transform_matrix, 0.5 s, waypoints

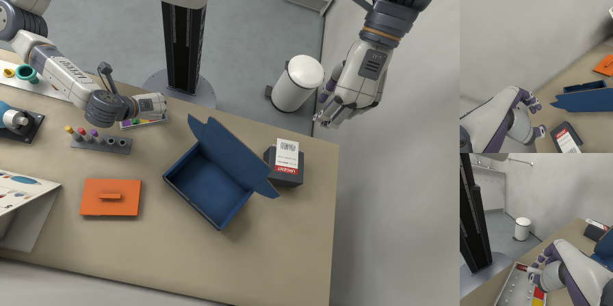R 367 29 856, -39 -10 -92, -43 90 8, 2, tips 15 35 124, 16 58 125, 6 45 63, -10 43 56, -22 41 51. L 459 424 1215, 0 0 -100, -100 0 0, 30, tips 15 -24 124, 24 -69 125, 7 -70 125, -10 -40 66, -21 -39 60. Camera 745 222 1612, -34 10 -93, -20 96 18
right matrix: -0.816 -0.427 -0.390 0.367 -0.423 0.900 -0.102 0.029 0.395 0.082 -0.915 0.856; gripper: 0.002; thumb: 0.015 0.035 0.124; index: 0.016 0.058 0.125; middle: 0.006 0.045 0.063; ring: -0.010 0.043 0.056; little: -0.022 0.041 0.051
left matrix: 0.000 -1.000 0.000 0.459 -1.000 0.000 0.001 0.424 -0.001 0.000 -1.000 1.215; gripper: 0.030; thumb: 0.015 -0.024 0.124; index: 0.024 -0.069 0.125; middle: 0.007 -0.070 0.125; ring: -0.010 -0.040 0.066; little: -0.021 -0.039 0.060

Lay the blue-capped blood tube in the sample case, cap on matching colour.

right matrix: -0.672 -0.478 -0.566 0.357 -0.478 0.863 -0.161 0.036 0.565 0.163 -0.809 0.845; gripper: 0.000; thumb: 0.016 0.044 0.121; index: 0.018 0.049 0.123; middle: 0.006 0.045 0.062; ring: -0.010 0.044 0.055; little: -0.021 0.041 0.051
left matrix: -0.001 -1.000 0.000 0.459 -1.000 0.001 0.000 0.424 0.000 0.000 -1.000 1.215; thumb: 0.015 -0.025 0.124; index: 0.024 -0.068 0.125; middle: 0.006 -0.069 0.125; little: -0.021 -0.039 0.059
